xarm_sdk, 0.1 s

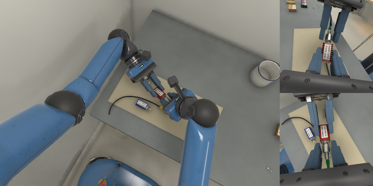R 509 20 118, 23 45 -87, 95 -32 8, 26. L 527 69 101, -31 -85 -42, -94 34 0, 24. Base. Camera 268 3 871, 27 14 -95, 48 -88 0
right.set_servo_cartesian([509.3, 20.2, 117.7, 174.5, -29.6, 74.3])
right.set_gripper_position(236)
left.set_servo_cartesian([526.9, 68.7, 100.5, 179.6, -65.1, -109.7])
left.set_gripper_position(219)
base.move(0.0, 0.0, 0.0)

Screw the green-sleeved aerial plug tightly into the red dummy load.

right.set_servo_cartesian([506.5, 20.8, 116.7, 148.9, -23.7, 94.6])
right.set_gripper_position(241)
left.set_servo_cartesian([526.7, 68.7, 100.9, 179.7, -65.2, -109.7])
left.set_gripper_position(0)
base.move(0.1, -0.2, 0.0)
